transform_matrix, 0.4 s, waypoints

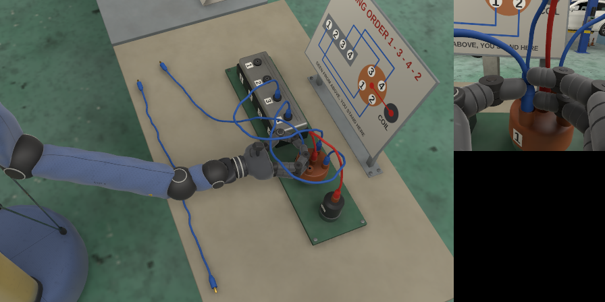R 106 -1107 142, 33 -94 0, -94 -33 0, 3, tips 0 -15 158, 15 6 159, -15 15 160. Base. Camera -581 -921 1251, 52 2 -85, 3 -100 -1
matrix: 0.002 -0.942 0.335 0.106 -0.003 -0.335 -0.942 -1.107 1.000 0.001 -0.004 0.142; gripper: 0.003; thumb: 0.000 -0.015 0.158; index: 0.015 0.006 0.159; middle: -0.015 0.015 0.160
base: 0.000 0.000 0.000

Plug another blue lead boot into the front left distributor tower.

matrix: 0.001 -0.942 0.336 0.105 0.000 -0.336 -0.942 -1.107 1.000 0.002 0.000 0.143; gripper: 0.027; thumb: 0.000 -0.026 0.160; index: 0.015 0.025 0.160; middle: -0.015 0.024 0.160
base: 0.000 0.000 -0.001
